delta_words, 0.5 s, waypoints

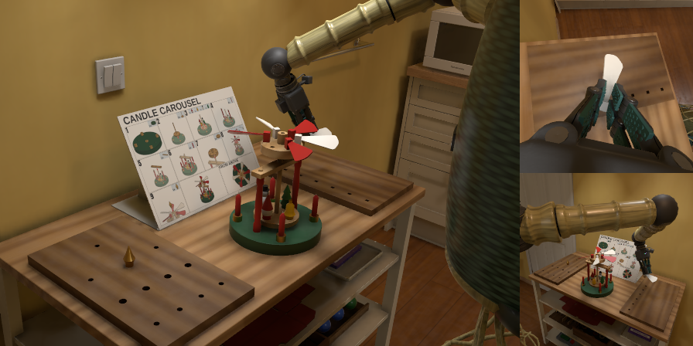R 174 581 1618, 45 87 21, 42 0 -91, 13. Base. Camera 752, 2 41 91, 100 -6 0

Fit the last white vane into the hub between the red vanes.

R left 16 up 105 near 27 cw 35 tipright 1 close 13
